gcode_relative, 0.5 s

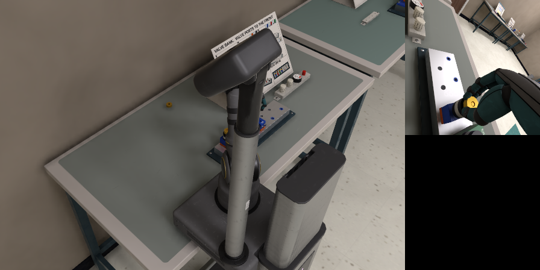R 278 -352 117, 1 -1 -100, -77 -64 0, 13, tips 9 26 103, 20 47 103, 6 58 106. Base. Camera -400 639 1173, 49 -50 -71, -72 -69 0

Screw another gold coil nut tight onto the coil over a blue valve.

G91 G1 X0.3 Y-0.4 Z0.0 A0.3 B0.0 C-14.0 S0.0
M100 (thumb) 3.4 12.2 -5.6
M100 (index) -1.1 -6.3 -1.9
M100 (middle) -0.3 -7.1 -3.2
